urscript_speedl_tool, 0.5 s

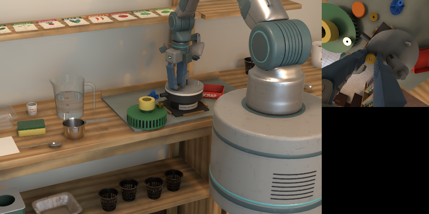R 81 749 1896, 0 100 0, 68 0 74, 23. Base. Camera 867, 1 41 91, 100 -2 0

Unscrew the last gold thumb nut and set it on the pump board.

speedl(in_tool([0.019, -0.012, 0.000, 0.00, -0.01, -2.05]), a=5)
rq_move(204)
set_base([0.000, 0.000, 0.000])
